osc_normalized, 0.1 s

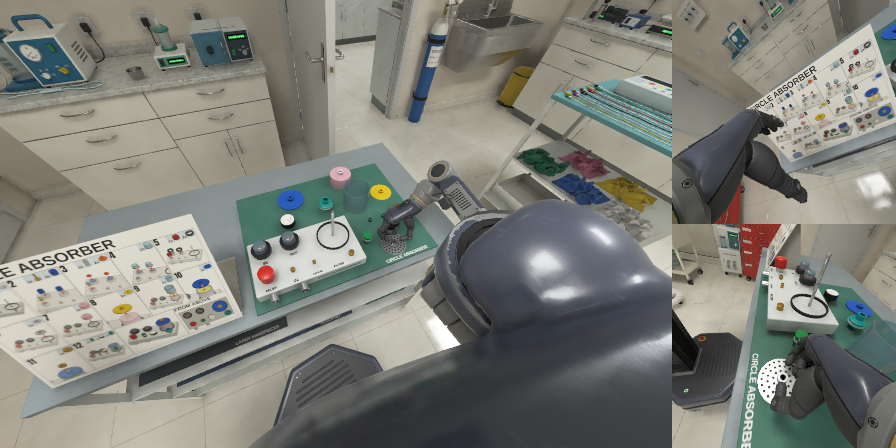R 322 -384 25, -36 21 -91, 50 86 0, 16, tips 17 25 106, 17 69 108, 6 43 74, -10 40 66, -21 39 60. L 319 370 309, 0 0 -100, -100 0 0, 96, tips 15 12 123, 21 -106 124, 4 -106 125, -13 -107 122, -28 -104 102. Base. Head -30 54. Camera 95 -37 630, 51 -30 -81, -50 -86 0

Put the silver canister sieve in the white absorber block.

[0.000, 0.003, -0.023, 0.000, 0.001, 0.014, 0.70, 0.002, 0.009, -0.003, 0.002, -0.013, 0.000, 0.000, 0.000, 0.000, 0.000, 0.000, 0.000, 0.000, 0.000, 0.000, 0.000, 0.000, 0.000, 0.000, 0.000, 0.000, -1.00, 0.000, 0.000, 0.000, 0.000, 0.000, 0.000, 0.000, 0.000, 0.000, 0.000, 0.000, 0.000, 0.000, 0.000, 0.000, 0.000, 0.000, 0.000, 0.000, 0.000]
